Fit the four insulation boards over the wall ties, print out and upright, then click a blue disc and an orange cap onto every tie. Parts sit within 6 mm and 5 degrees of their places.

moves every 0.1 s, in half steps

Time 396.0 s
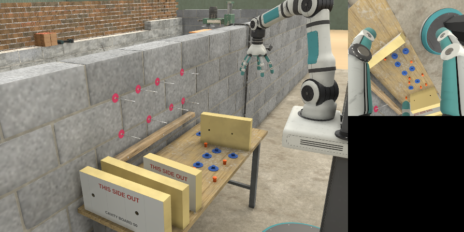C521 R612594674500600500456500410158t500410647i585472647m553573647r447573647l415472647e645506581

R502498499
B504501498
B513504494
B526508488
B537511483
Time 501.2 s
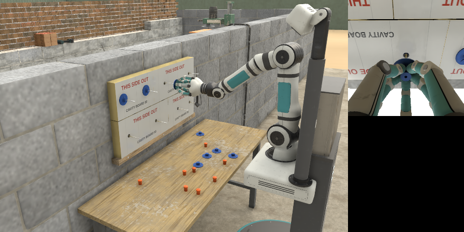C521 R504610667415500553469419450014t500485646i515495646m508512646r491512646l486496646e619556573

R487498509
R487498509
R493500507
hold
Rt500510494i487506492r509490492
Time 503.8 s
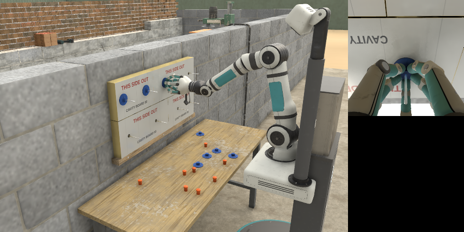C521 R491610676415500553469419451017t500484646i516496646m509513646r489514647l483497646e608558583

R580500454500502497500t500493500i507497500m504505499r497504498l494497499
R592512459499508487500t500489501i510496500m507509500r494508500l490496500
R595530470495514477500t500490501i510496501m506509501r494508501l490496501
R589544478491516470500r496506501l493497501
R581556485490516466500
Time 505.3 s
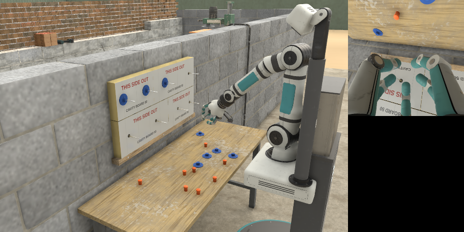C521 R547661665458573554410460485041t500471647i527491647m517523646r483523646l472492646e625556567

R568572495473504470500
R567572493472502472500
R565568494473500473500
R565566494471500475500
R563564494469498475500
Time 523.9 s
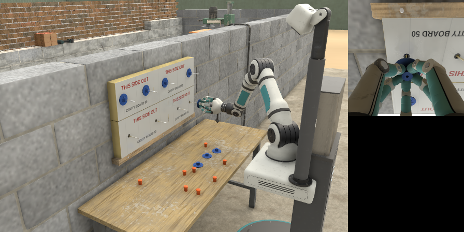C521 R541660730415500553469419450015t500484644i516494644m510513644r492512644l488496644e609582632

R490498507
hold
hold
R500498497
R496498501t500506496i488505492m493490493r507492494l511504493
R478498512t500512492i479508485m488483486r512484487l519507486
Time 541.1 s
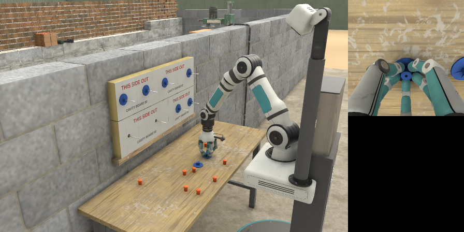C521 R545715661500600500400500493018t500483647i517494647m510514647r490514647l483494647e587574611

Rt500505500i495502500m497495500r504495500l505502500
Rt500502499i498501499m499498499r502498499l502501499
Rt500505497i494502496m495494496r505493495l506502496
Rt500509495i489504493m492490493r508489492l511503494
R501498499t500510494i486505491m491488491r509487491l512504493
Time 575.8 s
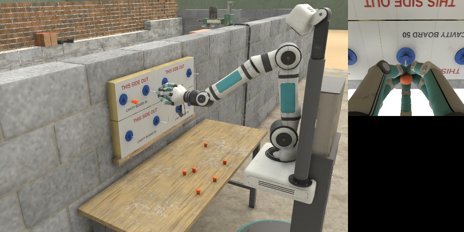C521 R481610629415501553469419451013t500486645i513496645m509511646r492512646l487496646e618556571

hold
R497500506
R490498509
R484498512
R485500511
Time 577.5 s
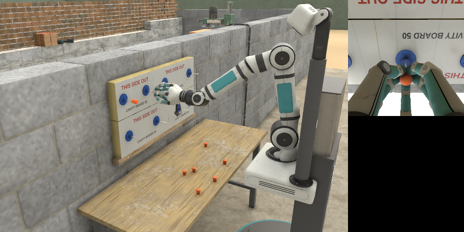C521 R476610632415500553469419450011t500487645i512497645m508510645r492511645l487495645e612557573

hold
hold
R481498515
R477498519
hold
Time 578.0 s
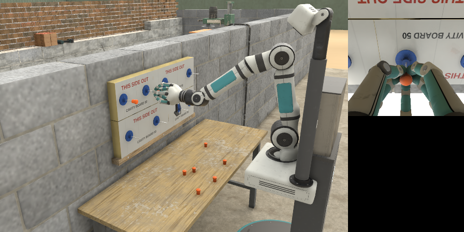C521 R476610632415500553469419450011t500487645i512497645m509510645r492511645l488494645e611557574

R477498516
hold
hold
R485498511t500510494i485504491m490487491r509487491l515506491
R493498507t500499500i499500500m499500500r500499500l501500500
R500498503i501500500m500501500r500501500l499500500
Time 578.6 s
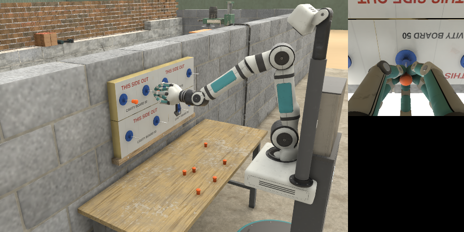C521 R476610632415500553469419450012t500486645i513497645m509510646r491511645l487494646e611557573

R507498499
R517498492t500500499i500500499m500500499r500500499l500500499
R530500483t500499499i500500499m500500499r500500499l500500499
R544508474497498497500t500495499i504498499m502503499r498503499l496499499
R555520466492494491500t500491500i508497500m504507499r496506499l492498499
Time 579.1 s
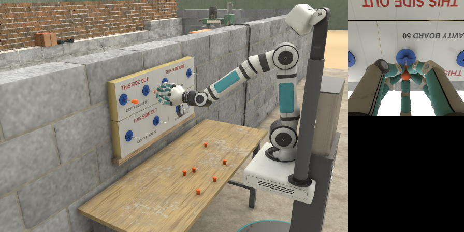C521 R481611629415502552468419451020t500483645i516496645m511513646r488515646l484493646e617556571

R555542466485490484500t500488501i512495501m507511500r494509499l487498500
R548560467480486475500t500491502i509496502m505509501r495508501l490498501
R541572473479488471500m503505501l494499501
R532576479477490469500i502499501l498500501
R522578485476492468500
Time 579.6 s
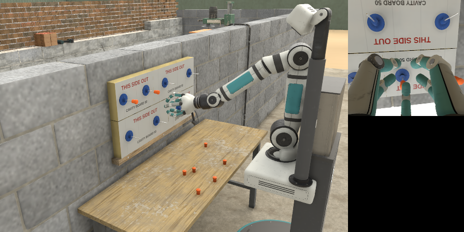C521 R493628620413528541455420461042t500471647i527491646m517523646r483523646l473491646e629556568

R515576492477494466500i501500500
R510578496477496466500
R507578499477496466500
R507578499480496467500
R510576499480498467500
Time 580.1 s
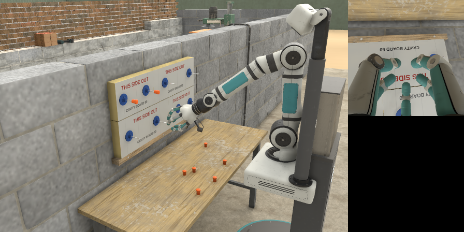C521 R496650618426561529433430474042t500471647i527491646m517523646r483524646l472491646e622556570

R514576495480498464500
R519576494480500464500
R522576491483500464500
R522574488483500464500
R522572488483500464500
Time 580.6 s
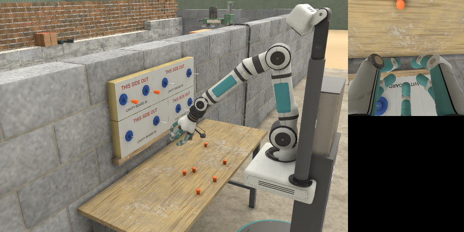C521 R501672615450585516413453484042t500471647i527491646m517523646r483524646l472491646e608557576

R522570488486502464500
R520568487486502464500
R519568488486502464500
R520568490487504463500
R520566490489504464500
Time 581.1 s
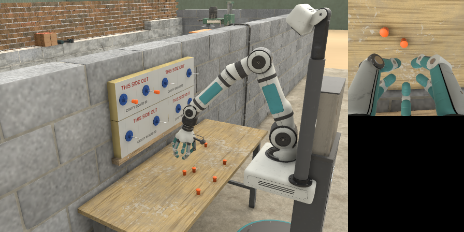C521 R507691612482598505402483490042t500471647i527491646m517523646r483524646l472491646e590563582

R517560492491504470500
R514552495493502477500
R509530498496502487500
R504508499
hold
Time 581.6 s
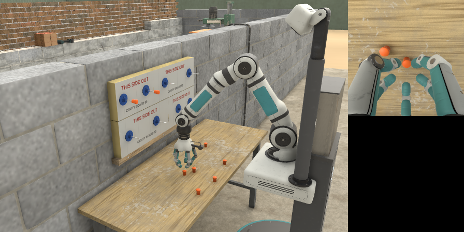C521 R510702610500600500400500493042t500471647i527491646m517523646r483524646l472491646e579569586

hold
hold
hold
R500498500
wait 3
R501520501t500504500i497501500m498498500r501498501l503501500
R500540500t500507500i494502500m496495500r503495501l506502500
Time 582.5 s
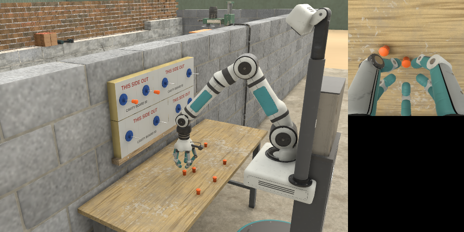C521 R510704610500600500400500493041t500472647i527491646m517523646r483523646l473491646e578569586

R500546500t500510500i491503500m494492500r505492500l509503500
R503538500t500511500i489503500m493491500r507491500l511503500
R503534500t500509500i489504500m493490500r507490500l512504500
R503532500i495502500m497496500r504495500l505502500
R503520500t500501499i497501499m500499499r501499499l503501499
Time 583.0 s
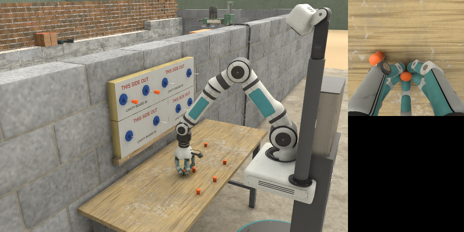C521 R510715610500600500400500493017t500484648i515495648m510514648r490514648l485495648e572574588

Rt500504497i495501496m497495496r504495496l505502496
Rt500507496i490503494m494491494r506491494l509503494
Rt500510495i487504493m492489493r509488492l512504493
hold
R500496500
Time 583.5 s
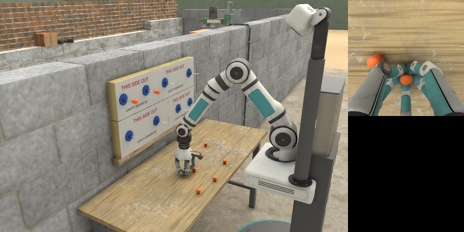C521 R510716610500600500400500493013t500487646i513495646m509512646r491512646l487496645e571574588

R501478501r508490493l511502494
R501458507501500504500i489505493
R499440520507500513500
R498430534513500520500
R497426544517500528500
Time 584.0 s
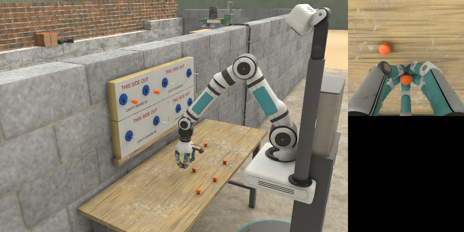C521 R509704614492600505401492493013t500487646i513495646m509512646r491512646l487496645e580568586

R497426547518500532500
R498426548518500532500
R499426547518500532500
R498424545521500532500
R497422547521502532500
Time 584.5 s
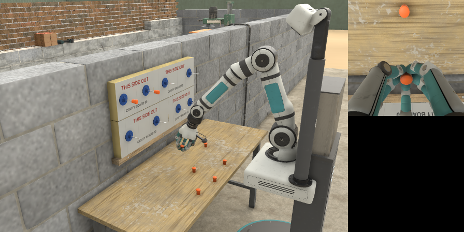C521 R507684627463590522407465489013t500487646i513495646m509512646r491512646l487496645e599560581

R498420548518502532500i489506493
R499418550518502532500
R499418550520502531500
R501416548521500532500
R502414550521500532500
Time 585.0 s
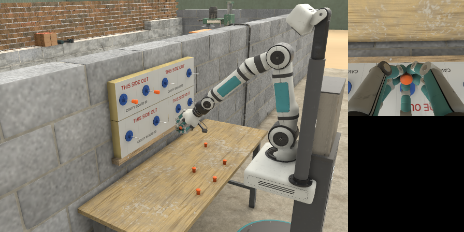C521 R505662640440571537421442481013t500487646i513496646m509512646r491512646l487496645e613557576

R505414547520500531500
R505414547520500531500
R506414546521500532500
R509416543521502532500
R511416542521502532500
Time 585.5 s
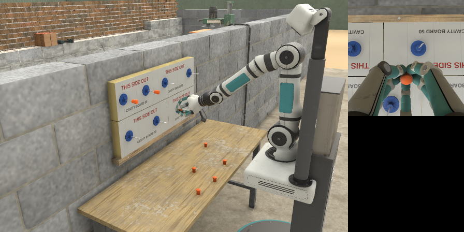C521 R505639652423542548440426469013t500487646i513496646m509512646r491512646l487496645e621556571

R510416540521500532500
R511418539520500531500
R510418537520500531500
R508422536520500531500
R498436537516500526500
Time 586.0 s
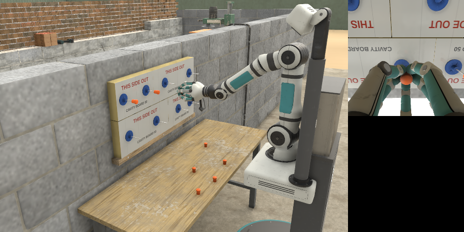C521 R507616662416510553462420454013t500487646i513496646m509512646r491512646l487496645e622556570

R490454534511500517500
R489478521505500509500i489507493m492491494r509490493
hold
R503498500
hold
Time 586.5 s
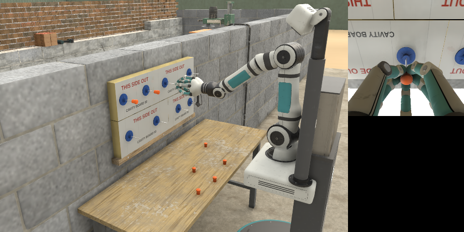C521 R505610667415500553469419450013t500487646i513496646m508513646r491512646l487496645e620556572

R501500501
R494500505
R487500509500500503500
R484500512
R485500511i489506493m493490493r510490492
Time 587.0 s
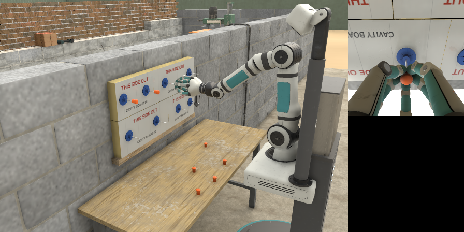C521 R503610669415499553470419450013t500487646i513496646m508513646r491512646l487496645e617556575

R491498505
hold
hold
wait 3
R504500502
hold
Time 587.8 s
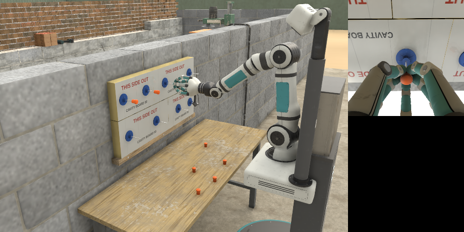C521 R502610669415499553470419450013t500487646i513496646m508512646r491512646l487496645e616556576

R503498500
hold
hold
R493498507t500510494i486507491m491487491r512487490l514504492
R482498513t500517489i477509483m486479484r517480482l523507484
R478500515t500520486i473511478m483476479r520476477l527508479
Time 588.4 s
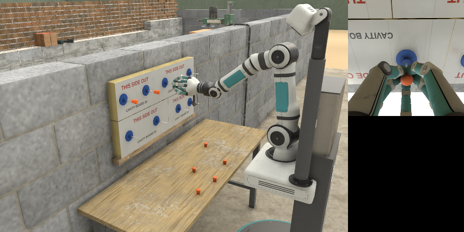C521 R500610670415500553470419450012t500488645i513496645m508512646r491512646l488497645e615557577

R477498516
R478498515t500520487i473509479m482475478r518476478l527507479
hold
Ri473509479
hold
Rt500515491i479507486m486481485r514482485l521506486
R487498509t500505497i492503496m495493496r505493496l508502496
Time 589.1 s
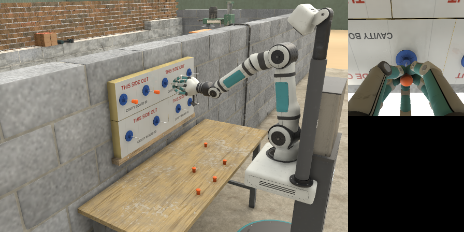C521 R500610671415499553470419450011t500488645i512495645m508512645r491511645l488497644e614557578

R494498505t500499500i500501500m500500501r501500500l501500500
R501498501i501500500m500501500r500501500l500500499
R509498498m500501500l500500499
R519498491t500500499i500500499m500500499r500500499l500500499
R529500481t500498499i502499499m501502499r499502499l498499499
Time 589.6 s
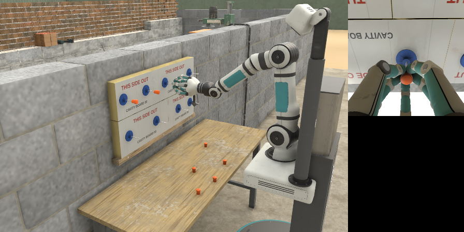C521 R501610670415500553470419450016t500486646i515494646m510514646r489513646l485496645e616556576

R540508469499500496500t500492499i507498499m504505499r496506499l493498500
R544518457495500488500t500487500i511497500m507508499r495509499l489496500
R539540448490502480500i511497501r494510500l488495501
R531560442483502472500m504506501r496506501l493497501
R522572444482502468500t500498501i503499501r499502501l497498501
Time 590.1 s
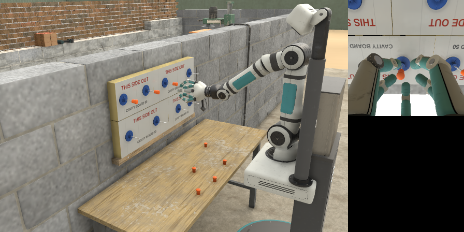C521 R510619658417515553458420457041t500472646i526491646m517523646r483523646l473492646e626556566

R516576453480502467500m500501501
R510580461479502465500i501500501
R507580466479502465500
R503578470479502468500
R501578472479502468500
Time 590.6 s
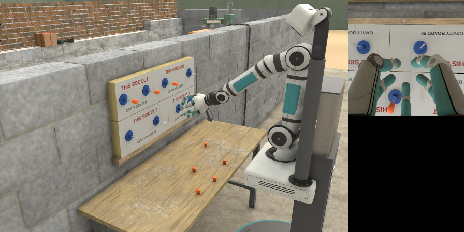C521 R513641647428549549434430472042t500471646i528491647m517524647r483523646l472491646e628556566

R501578469477500466500
R502578466477500466500
R504578463477500466500
R507578461477500466500
R512576459477498469500
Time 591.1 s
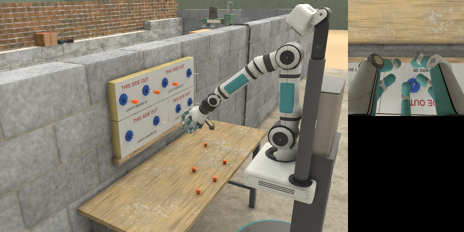C521 R515663638447577536415449485042t500471646i528491647m517524647r483523646l472491646e619556572

R513576458477498469500
R515574460479498468500
R515572460477498466500
R514568462477500466500
R513568464479500468500
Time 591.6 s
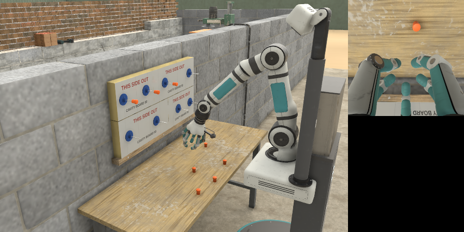C521 R519684626473595518404474491042t500471646i528491647m517524647r483523646l472491646e605558579

R513566464479498468500
R513564464477498469500
R510560469481500474500
R509552478487500482500
R506530489493500490500
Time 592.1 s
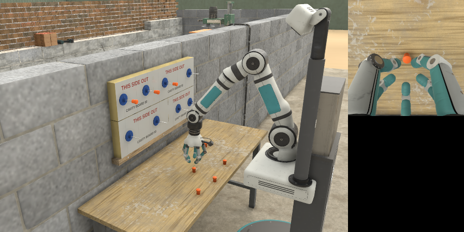C521 R522701617498600501400498493042t500471646i528491647m517524647r483523646l472491646e587565586

R504508496497500497500
hold
hold
R501520501t500501500i498501500m499498500r501499500l501500500
R501540501t500505500i495502500m497495500r503496500l504501500
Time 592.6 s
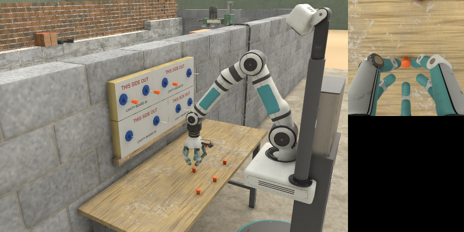C521 R523704617500600500400500493041t500472646i528491647m517523647r483523646l472491646e585566587

R501544501t500508500i492503500m495493500r505494500l507502500
R501538501500500500500t500510500i490503500m494491500r506492500l510503500
R501534501t500511500i489504500m493491500r507491500l511504500
R503532500t500505500i494502499m496495499r506491500l511504500
R503518500t500505500i494502499m496495499r503496500l505502500
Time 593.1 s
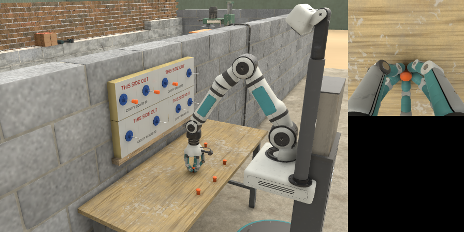C521 R523715617500600500400500493018t500484647i516495647m510514647r490514647l484495647e578570591

Rt500502499i496501498m498496498r502498498l502501499
Rt500505497i492503496m495493496r504495495l505502496
Rt500508495i487504492m492489492r507490492l511503492
Rt500509495i486504492m492489492r508489492l512503492
R501496501r507491493l511503493
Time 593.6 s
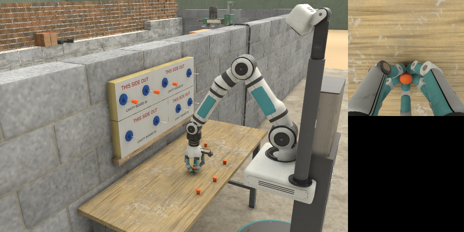C521 R523716617500600500400500493012t500486646i514495646m508511646r491511645l486496645e578571591

R501478504501500501500l510503494
R502458514504500504500r507492494
R505446538512502510500
R509444563520504519500
R509442578526504525500
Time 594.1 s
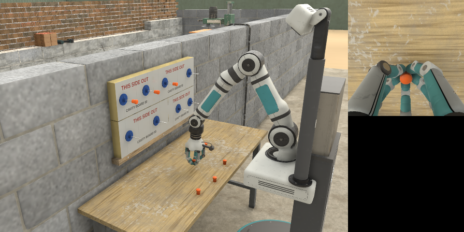C521 R523705625492599509400492494012t500486646i513495646m508511646r491511645l486496645e587566589

R512440584527504527500
R510438585527504527500
R509436584527504530500
R511432583527504530500
R512428584526504528500
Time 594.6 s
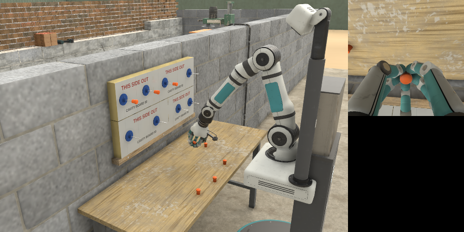C521 R525689648468589532405468493012t500486646i513495646m508511646r491511645l486496645e602560585

R512428587524504529500i487505492m492490493r507493495l510502494
R513428588524504529500
R515426587523504528500
R517422587521504526500
R520422587521502526500
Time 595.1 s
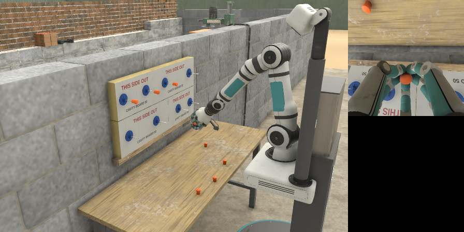C521 R527669671449569551416447487012t500486646i513496646m508511646r491511645l486496645e610558583

R523422587521500526500
R525422583520498525500
R526420579520496525500
R526418576519496526500
R526418576517494528500
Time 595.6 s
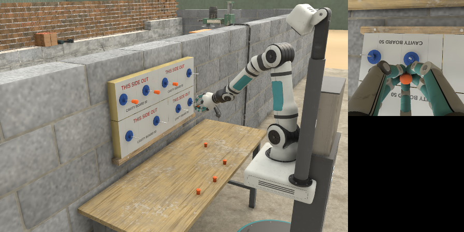C521 R532648693433545559431432474012t500486646i513496646m507511646r491511645l486496645e614558585

R526418573517494528500
R528418572517492528500t499509495l510502495
R531416572514492528500
R532416571513490529500
R535418568514490528500
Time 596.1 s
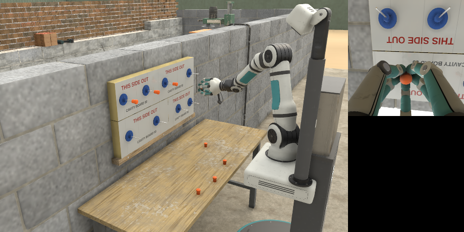C521 R539625713421518558453422460012t500486646i513496646m507511646r491511645l486496645e615560594

R533420565513490526500
R519434559510492520500
R504454548508494515500
R497476527505496509500
hold
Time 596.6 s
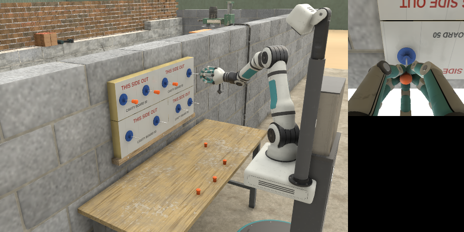C521 R543610727415501553469419450012t500486646i513496646m507511646r491511645l486496645e615563605

hold
hold
hold
Rt499509495m492489492r508494495l509502495
R500498497
hold
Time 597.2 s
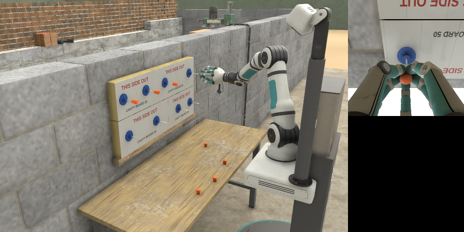C521 R543610726415500553469419450012t500486646i513496646m507511646r491512646l486496645e615563605

hold
Rt499509495i486504492
Rt499509495
Rt499509495
R497496500t499509495
R487496504t499509495
R481498506t499509495
R481498509t498509495i487505492
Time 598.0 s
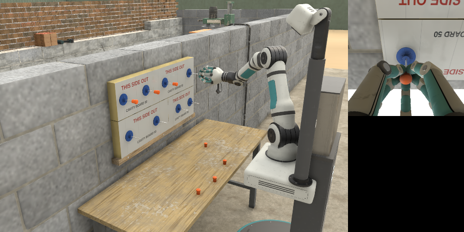C521 R540610727415500553469419450012t500486646i513496646m507511646r491512646l486496645e614564606

R487496507500500503500t498509495
R494496503t498509495
Rt498509495
R501498499t498509495
Rt498509495
